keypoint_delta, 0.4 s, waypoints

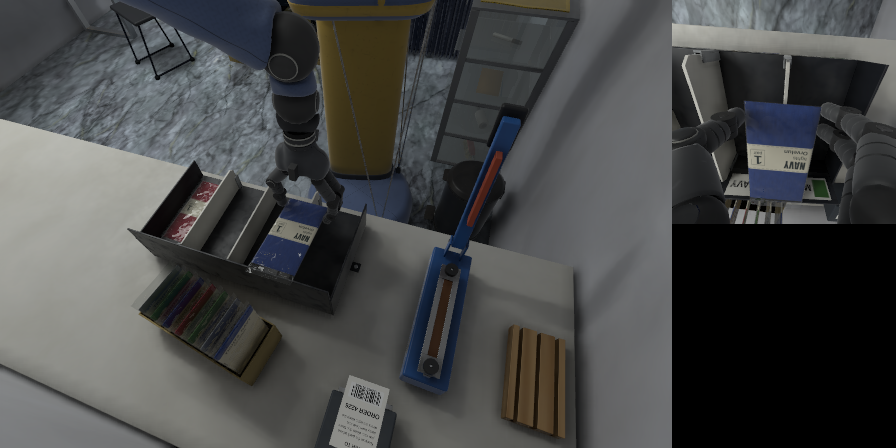R -96 628 453, -5 99 -11, 94 1 -33, 95, tips 0 -62 177, 15 56 178, -15 56 178. Base. Camera 756, -4 84 54, 100 5 0

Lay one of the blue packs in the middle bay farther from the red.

R497483514516501498488501508t500511500i500491500m500492500 B500500500
